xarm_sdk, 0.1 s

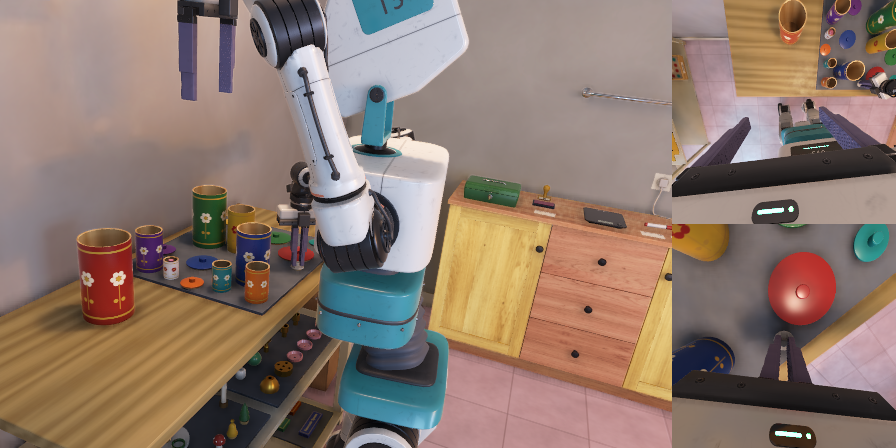R 312 -379 34, 0 0 -100, -86 -51 0, 11. L 360 98 554, 0 0 -100, 0 -100 0, 128. Base. Camera -73 972 676, 19 -92 -35, -97 -24 9
right.set_servo_cartesian([311.5, -379.4, 33.9, -180.0, 0.2, -59.5])
right.set_gripper_position(75)
left.set_servo_cartesian([359.6, 97.6, 554.4, 179.9, 0.0, 0.0])
left.set_gripper_position(850)
base.move(0.0, 0.0, 0.0)

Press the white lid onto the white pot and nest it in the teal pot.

right.set_servo_cartesian([311.7, -379.5, 34.0, -180.0, 0.2, -59.5])
right.set_gripper_position(0)
left.set_servo_cartesian([359.7, 97.5, 554.3, 179.9, 0.0, 0.0])
